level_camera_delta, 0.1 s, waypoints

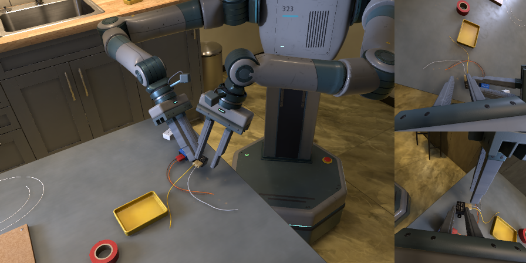R -53 630 733, 42 76 -50, -49 -27 -83, 27. L -20 600 679, -36 93 -11, -81 -25 54, 38. Camera 679, -5 60 80, 100 8 0

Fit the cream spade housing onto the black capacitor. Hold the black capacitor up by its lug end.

R415484553500523485474 L556449505500500500500
